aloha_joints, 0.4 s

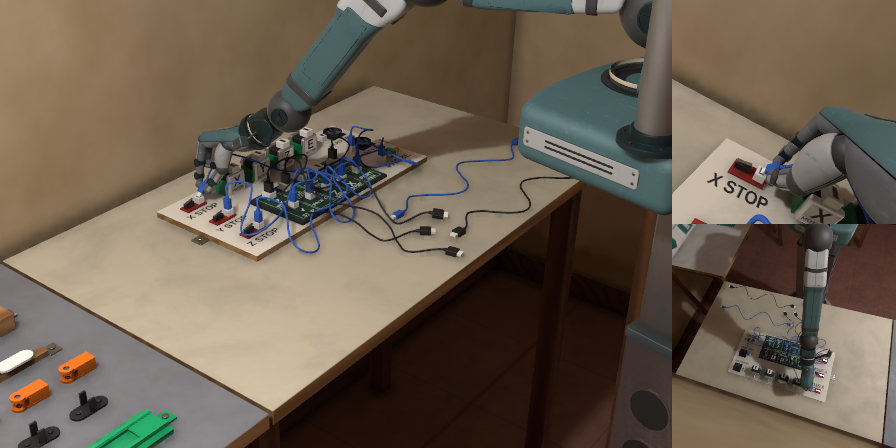R joints -23 82 61 -15 21, 739 320 51, 18 31 -93, 97 11 22, 0, tips 15 36 125, 17 57 127, 7 45 63. Torso joints 836. Base. Camera -655 1175 867, 67 -56 -49, -64 -76 -1
[-0.406, 1.438, 1.063, -0.267, 0.365, 0.00, 0.015, 0.036, 0.125, 0.017, 0.057, 0.127, 0.007, 0.045, 0.063, 0.836, 0.000, 0.000, 0.000]

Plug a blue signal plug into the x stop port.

[-0.411, 1.447, 1.026, -0.201, 0.362, 0.00, 0.017, 0.053, 0.119, 0.019, 0.038, 0.120, 0.007, 0.045, 0.063, 0.836, 0.000, 0.000, 0.001]
